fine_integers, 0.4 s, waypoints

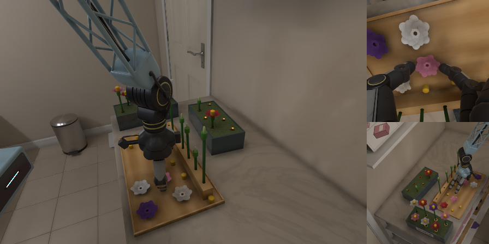R 535 180 32, 0 1 -100, 8 100 1, 50, tips 0 -39 176, 30 125 157, 0 34 178, -30 122 160. Camera 543 -266 479, 13 85 -51, 98 -18 -5
53496,18037,3176,1179,31386,161,4974,0,-3874,17591,3034,12453,15671,0,3429,17812,-3034,12194,15951

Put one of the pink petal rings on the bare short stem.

53494,18183,4982,1172,31380,228,3221,0,-3266,17484,3034,11383,16530,0,2729,17612,-3034,11352,16580
